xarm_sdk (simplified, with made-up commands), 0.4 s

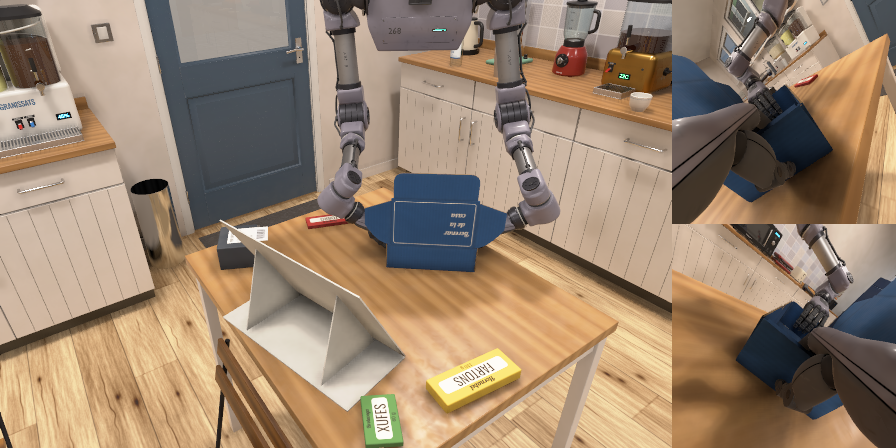R 330 -71 24, -1 24 -97, -6 97 24, 3, tips 17 44 120, 22 62 125, 5 61 124, -12 61 121, -32 65 109. L 325 171 29, 0 -37 -93, 2 93 -37, 6, tips 15 -36 123, 21 -56 124, 5 -57 123, -12 -57 121, -33 -68 109. Base. Camera 1527 -46 810, -85 -12 -51, -12 99 -4
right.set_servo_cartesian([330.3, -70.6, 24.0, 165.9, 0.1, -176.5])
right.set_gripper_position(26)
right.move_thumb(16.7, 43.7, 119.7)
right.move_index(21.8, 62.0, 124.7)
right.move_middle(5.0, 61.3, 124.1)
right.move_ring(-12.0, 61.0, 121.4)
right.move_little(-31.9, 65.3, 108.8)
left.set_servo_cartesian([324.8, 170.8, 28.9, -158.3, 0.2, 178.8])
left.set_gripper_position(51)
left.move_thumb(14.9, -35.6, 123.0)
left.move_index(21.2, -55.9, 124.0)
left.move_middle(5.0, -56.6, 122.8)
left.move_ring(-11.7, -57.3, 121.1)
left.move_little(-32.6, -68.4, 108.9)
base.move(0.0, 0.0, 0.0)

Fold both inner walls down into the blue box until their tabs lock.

right.set_servo_cartesian([328.9, -73.4, 20.9, 165.0, 0.0, -176.2])
right.set_gripper_position(4)
right.move_thumb(18.4, 63.2, 110.0)
right.move_index(20.6, 45.8, 118.8)
right.move_middle(5.0, 55.2, 121.7)
right.move_ring(-12.0, 58.8, 120.8)
right.move_little(-32.0, 64.9, 108.8)
left.set_servo_cartesian([323.0, 170.6, 18.6, -162.5, 0.1, 178.4])
left.set_gripper_position(0)
left.move_thumb(20.0, -66.7, 107.9)
left.move_index(20.2, -41.6, 118.7)
left.move_middle(5.0, -54.4, 121.4)
left.move_ring(-11.8, -56.1, 120.4)
left.move_little(-32.7, -67.1, 108.9)
